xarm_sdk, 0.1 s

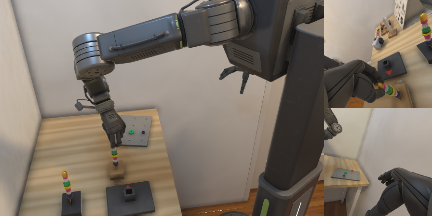R 280 -142 206, 19 47 -86, 91 25 34, 81, tips 13 -10 103, 18 89 104, 3 90 105, -11 90 102, -24 88 86. L 340 380 140, 0 0 -100, 100 -5 0, 8, tips 11 -29 104, 20 -49 105, 5 -50 105, -9 -36 47, -18 -35 43. Base. Camera -451 785 882, 65 -51 -57, -62 -78 -1
right.set_servo_cartesian([280.1, -141.9, 205.9, 158.4, -22.4, 114.1])
right.set_gripper_position(850)
right.move_thumb(12.6, -10.4, 103.3)
right.move_index(17.7, 89.0, 104.3)
right.move_middle(3.3, 89.6, 105.3)
right.move_ring(-10.5, 89.9, 102.2)
right.move_little(-23.6, 87.9, 85.7)
left.set_servo_cartesian([339.5, 380.2, 140.4, -179.9, 0.2, 87.2])
left.set_gripper_position(82)
left.move_thumb(10.5, -28.7, 103.9)
left.move_index(20.5, -48.7, 105.1)
left.move_middle(4.6, -49.5, 105.0)
left.move_ring(-8.6, -35.9, 47.3)
left.move_little(-18.1, -34.7, 42.7)
base.move(0.0, 0.0, 0.0)

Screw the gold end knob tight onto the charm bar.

right.set_servo_cartesian([280.2, -142.2, 205.7, 158.4, -22.5, 114.1])
right.move_thumb(12.5, -10.3, 103.3)
left.set_servo_cartesian([338.9, 380.4, 141.2, -179.9, 0.2, 104.1])
left.set_gripper_position(108)
left.move_thumb(11.0, -27.1, 103.9)
left.move_index(19.4, -50.7, 105.1)
left.move_middle(5.7, -51.0, 105.0)
left.move_ring(-8.9, -35.3, 47.0)
left.move_little(-17.8, -34.7, 42.6)
base.move(-0.2, 0.0, 0.0)
